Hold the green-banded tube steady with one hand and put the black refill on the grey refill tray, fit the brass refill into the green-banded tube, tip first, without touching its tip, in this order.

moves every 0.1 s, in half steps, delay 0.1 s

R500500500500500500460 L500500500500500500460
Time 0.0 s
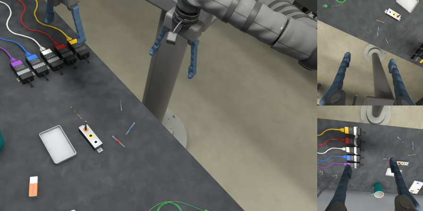C551 R455669453500600500583500444124e414607525 L540657419500600500417500556124e618604392

R505508487501506498460 L491510497500506506460
R514520469500518494460 L476528489499514515460
R527538438500532489500 L453554478498524527500
R540552408501546485460 L431578468496534539500
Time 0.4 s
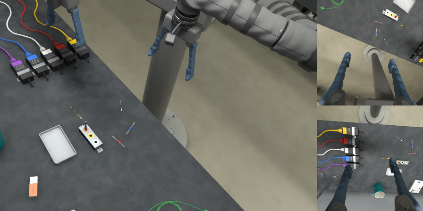C551 R457671449503600500578498438100e414609521 L537661417494600500421495561108e619607391

R549562386503554482460 L415598460493542548460
R555566373503558480460 L405608456489546553460
R558570368503558480460 L402612453484548556460
R558570366503560480460 L400614452479546556460
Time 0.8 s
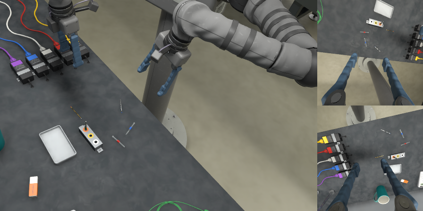C551 R465681430513599501555493417045e420619505 L523677411469595500441480578083e624621390

R558572366506562479467 L400614452477544557460
R558576368508564479500 L400614454472544558461
R555578375511568476500 L400612454470544559500
R551582385515570476500 L400612454464542561500
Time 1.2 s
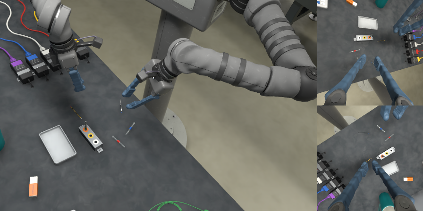C551 R474693409524597500523494403012e431629488 L507695403442581500469478592024e627637392

R541582406514562480500 L403604458459540564500e499596521
R529578434510546485500 L410596462455536564500e487582517
R516560461505528491500 L422580475461530554500e474570514
R507536481 L433568486471520538500e464564510
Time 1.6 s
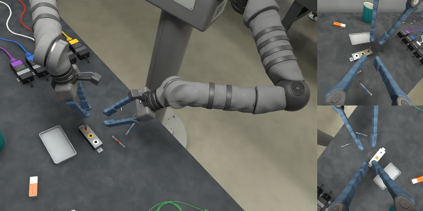C551 R479705397534594499495501400012e441639479 L492711397419558499493493600024e625651394

L452548493483512522500e469552510
R500504496 L472528496491504512500e480534508
Le492518505
hold
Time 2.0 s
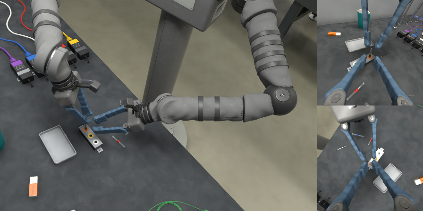C551 R480707396534594498492501400012e442641479 L486717396414550499499500600024e621657395

hold
hold
L483506500
L467510498
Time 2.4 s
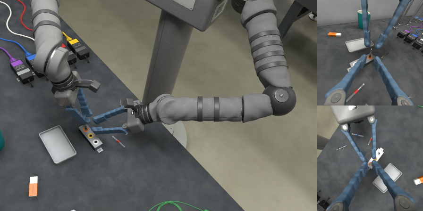C551 R480707396534594498492500400012e441641479 L485717396413550499499500600024e621657396

L454512498
L452512497
L465508498
L479504499
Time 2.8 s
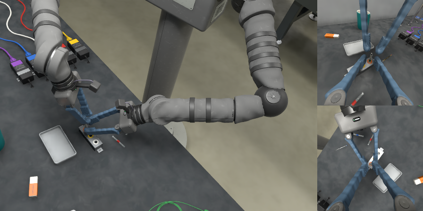C551 R480707396534594498492500400012e441641479 L478719396413550499499500600024e613659395

hold
L497500501500500500483
hold
hold
hold
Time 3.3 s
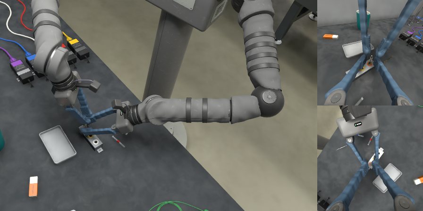C551 R480707396534594498493500400012e441641479 L477719395413550499499500600024e612659395

hold
hold
L500500500500500500497
hold
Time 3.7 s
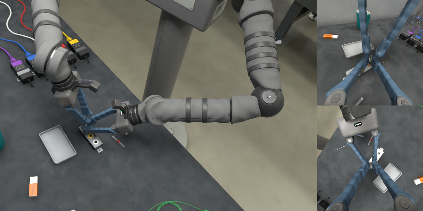C551 R480707396534594498492500400012e441641479 L477719396413550499499500600006e612659395

hold
R500508500
R503514499
R503522499
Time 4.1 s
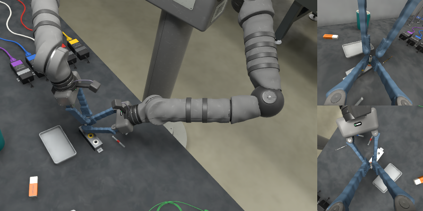C551 R480707396534594498492500400012e442641479 L477719395413550499499500600005e612659395

R503524499
R501524498
R501522498
hold
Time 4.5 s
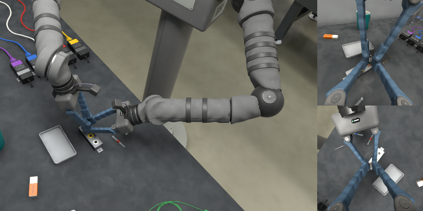C551 R480711395534594498492501400012e442642479 L477719395413550499499500600005e612659395

R500508500
hold
R500502500500500500487
hold
hold
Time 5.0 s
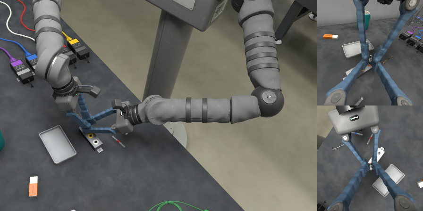C551 R480712395534594498493500400012e443643479 L477719395413550499499500600005e612659395

hold
hold
hold
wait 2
R500488500
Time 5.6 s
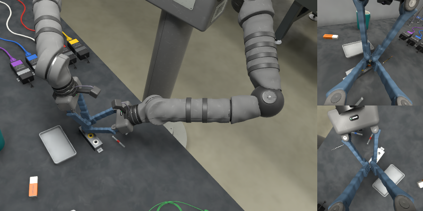C551 R480712395534594498493500400001e443644479 L477719395413550499499500600005e612659395

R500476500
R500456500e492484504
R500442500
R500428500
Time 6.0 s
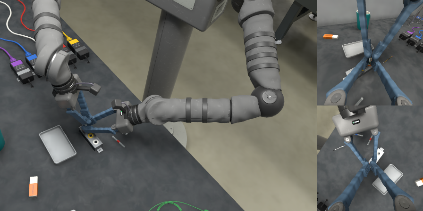C551 R480707395534594497492500400001e442641479 L477719395413550499499500600005e612659395

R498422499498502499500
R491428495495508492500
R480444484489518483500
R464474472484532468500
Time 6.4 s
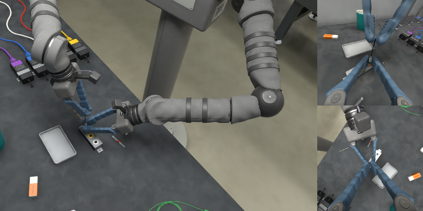C551 R479696395537593494489498401001e439637481 L477719396413550499499500600005e612659395

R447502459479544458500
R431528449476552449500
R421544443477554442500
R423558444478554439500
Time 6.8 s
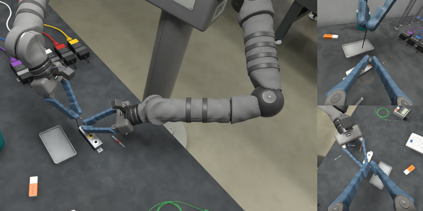C551 R471696388552582476467494406001e435644486 L477719395413550499499500600005e613659395

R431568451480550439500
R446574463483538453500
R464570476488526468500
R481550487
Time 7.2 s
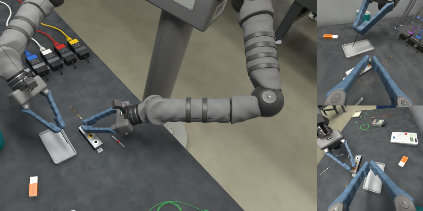C551 R460708381566559453443499418001e438662492 L477719395413550499499500600005e612660395

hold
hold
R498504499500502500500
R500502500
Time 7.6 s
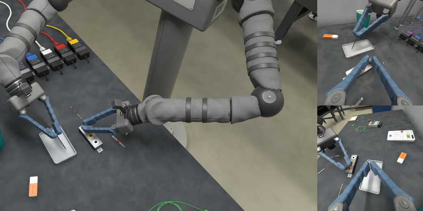C551 R459711380566556451440500420001e439664492 L477719396413550499499500600005e612660395

hold
hold
R503512499
R503522499
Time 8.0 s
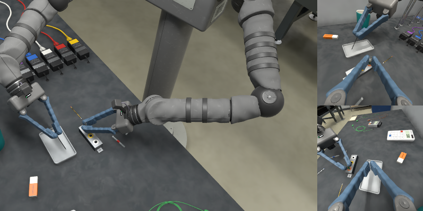C551 R459712380566556450440500420001e439664492 L477719395413550499499500600005e612659395

R496528505
R488528510
R479528516
R477530515
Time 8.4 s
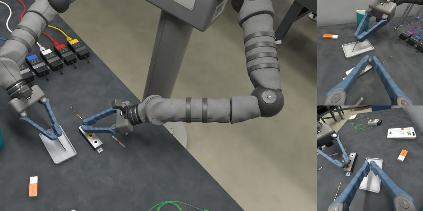C551 R458716381566556450440500420001e440665492 L477719396413550499499500600005e612659395

R479532516
R482534515
R484534513
R486534510500500500510
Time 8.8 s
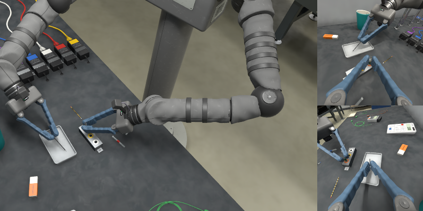C551 R455721383566556450440500420001e440667492 L477719395413550499499500600005e612659395

R491526507500500500508
hold
R497506501
hold
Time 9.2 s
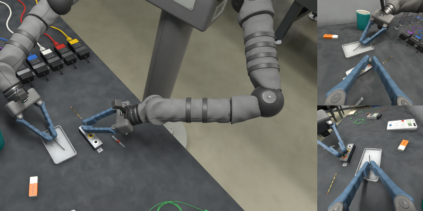C551 R454724384567556450440500420012e441667492 L477719395413550499499500600005e612659395

hold
hold
hold
R502488505509506499500
R504478512521514495500
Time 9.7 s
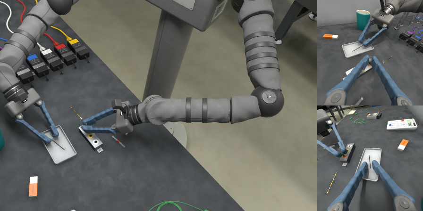C551 R454724384566556450440501420014e441667492 L477719395413550499499500600005e612659395

R506476517537526492500
R509480522551536489511
R512484526560544488500e472492530
R511488528562550489500e473488526
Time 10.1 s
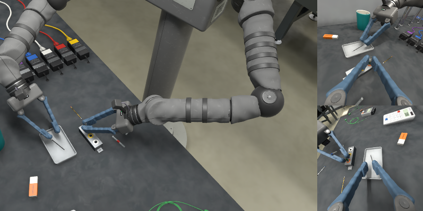C551 R455720387561565454428522434014e436666497 L477719395413550499499500600005e612659395

R512490530561554491500e474486524
R513490533561556491500e475482521
R515490535558558492500
R516492538558560494500
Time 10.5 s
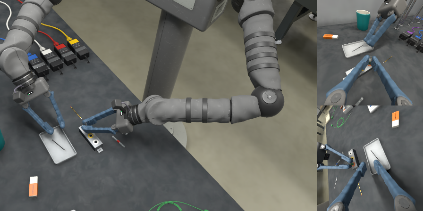C551 R457719393552576461415542469025e432664501 L477719395413550499499500600005e612659395

R517494540555562495500
R518496543553564496500
R516496542550566497500
R516498542549568499500
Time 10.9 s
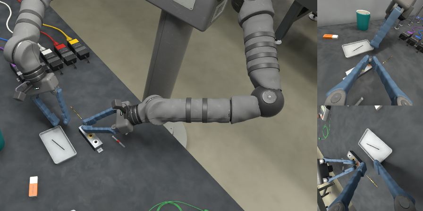C551 R460718399541585468413547513025e429661503 L477719395413550499499500600005e612659395

R517498540547570500500
R517500540545570504500
R515500540543572505500
R516502538540572506500
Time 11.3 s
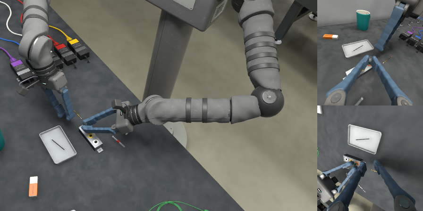C551 R462718406529593477426537555025e428658503 L477719395413550499499500600005e612659395

R516504538538574508500
R515504535534574511500
R513504533534576513500
R510504529531576514500e517496472
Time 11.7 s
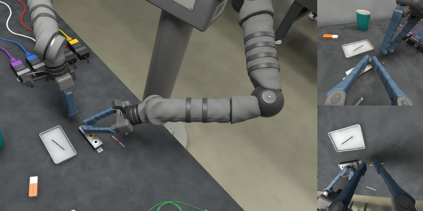C551 R465718411517598486454520586025e429656500 L477719395413550499499500600005e612659395

R507506526528576517500
R507506522525576518500
R506508517521568518500e519486466
R506508513516556514500e513480471
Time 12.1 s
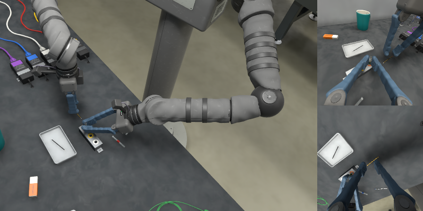C551 R466720415505600496492504600025e432656495 L477719395413550499499500600005e612660395

R501506509509536510500
hold
R499502502
hold
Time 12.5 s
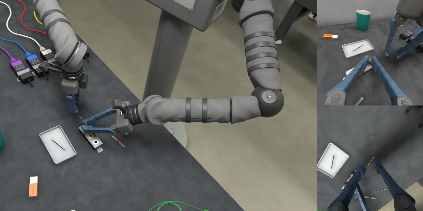C551 R466720416500600500508500600025e433654493 L477719396413550499499500600005e612660395

hold
hold
R500512500
R500524500
R502534501500502500500
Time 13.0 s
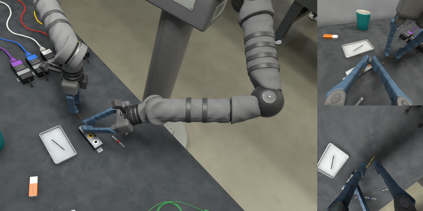C551 R466722416500600500508500600025e433655493 L477719395413550499499500600005e612659395

R502536501
R502534501
R499532502
R498534506502500501500
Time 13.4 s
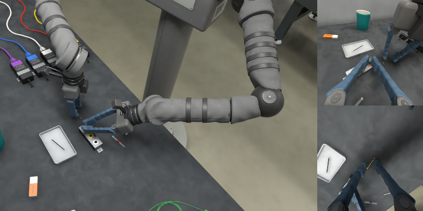C551 R466727416500600500508500600025e434658493 L477719395413550499499500600005e612659395

R498534510503498499500
R498532510503490499500
R498532510503482499500
R498532510502474501500
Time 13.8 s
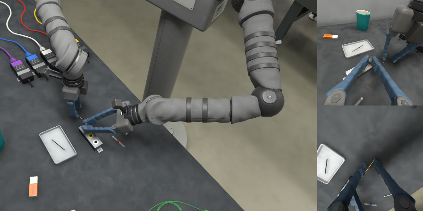C551 R466728416500600500506500600025e434658494 L477719396413550499499500600005e612660395

R498532510502470501500
R497532508503466499500
R497532508503466499500
R497532508502466501500
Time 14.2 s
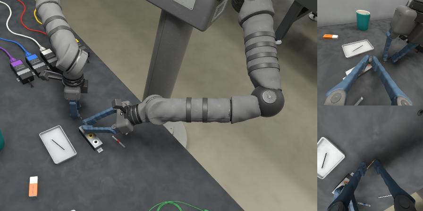C551 R466728417500600500490500600024e434657493 L477719396413550499499500600005e612660395

R497532508502468501500
R497532508502468501500
R497532508503468499500
R497532508503466499500
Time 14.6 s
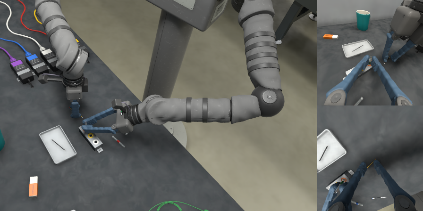C551 R466728417500600500475500597024e433655493 L477719396413550499499500600005e612660395

R497532508502466501500
R497532508502466501500
R495532507502466501500
R497532508502466501500
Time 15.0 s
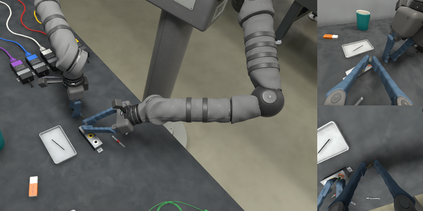C551 R467728417501600500459500591025e433654493 L477719396413550499499500600005e612660395

R497532508502466501500
R496532505502468501500
R497532508502468501500
R496532505502466501500
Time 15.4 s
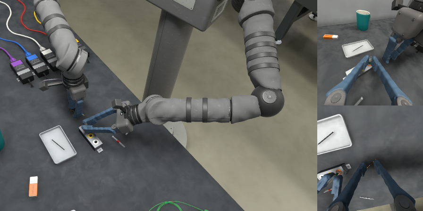C551 R467728417500600500445500584025e433652493 L477719396413550499499500600005e612660395

R496532505502466501500
R496532505502466501500
R497532508502466501500
R497532508502466501500
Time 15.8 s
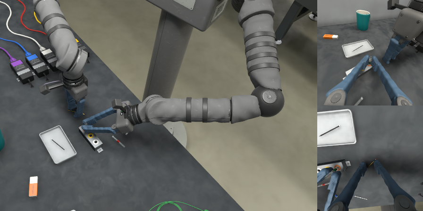C551 R466728417500600500432500573025e432651492 L477719396413550499499500600005e612660395

R497532508502466501500
R497532508502466501500
R498532506502466501500
R498532506502466501500
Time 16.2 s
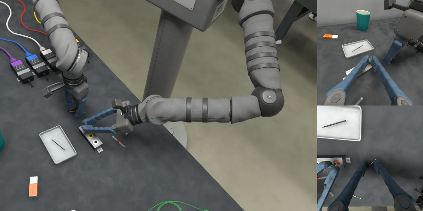C551 R466728417500600500421500561025e432650492 L477719396413550499499500600005e612660395

R498532506502466501500
R497532508502468501500
R497532508502468501500
R497532508502466501500
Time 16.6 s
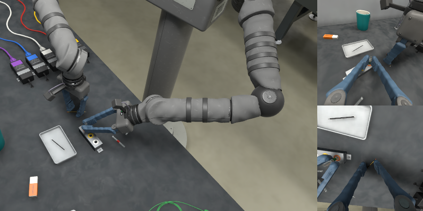C551 R466728417500600500412500548025e432648492 L477719396413550499499500600005e612660395

R497532508502466501500
R498532506502466501500
R498532506502466501500
R498532506502466501500
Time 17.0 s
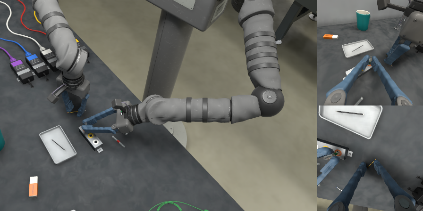C551 R466728417500600500406500533025e432647491 L477719396413550499499500600005e612660395

R498532506502466501500
R497532508502466501500
R497532508502466501500
R497532508502466501500
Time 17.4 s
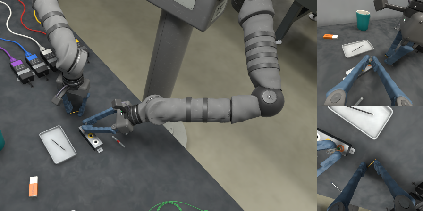C551 R466728417500600500401500517025e432646491 L477719396413550499499500600005e612660395

R497532508502466501500
R500532506502466501500
R500532506502466501500
R500532506502466501500
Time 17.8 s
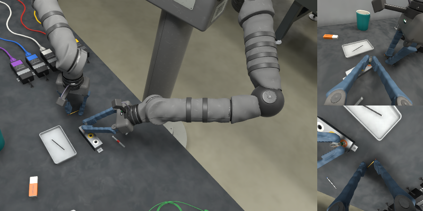C551 R466728417500600500400500503025e432645491 L477719396413550499499500600005e612660395

R499532508502466501500
R497532508502466501500
R497532508502466501500
R497532508502470501500
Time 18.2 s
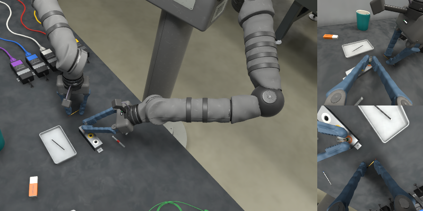C551 R466728417500600500401500484025e432643490 L477719396413550499499500600005e612660395

R497532508502474501500
hold
hold
hold
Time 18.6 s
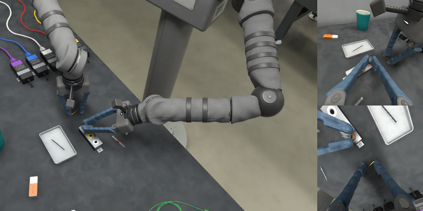C551 R466728417500600500403500475025e432643490 L477719396413550499499500600005e612660395

hold
R500520504
R499508502
R500498500
R500490500500494500500
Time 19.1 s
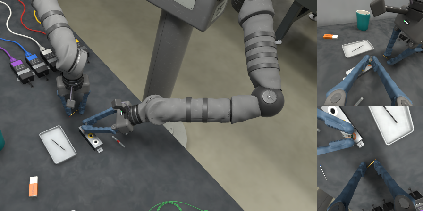C551 R466728417500600501403500474025e432642489 L477719396413550499499500600005e612660395

R499488497503482499500
R499488497503470497500
R496492492504458495500
R493496491505452493500e509496488
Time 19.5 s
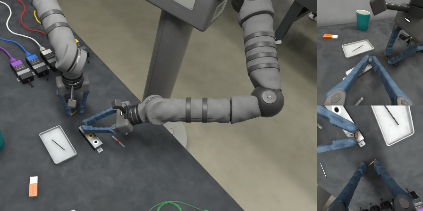C551 R466727416501600502406501465025e432641489 L477719396413550499499500600005e612659395

R490498486505450493500
R490498486505450491500
R490500486505450491500
R490500488505450491500
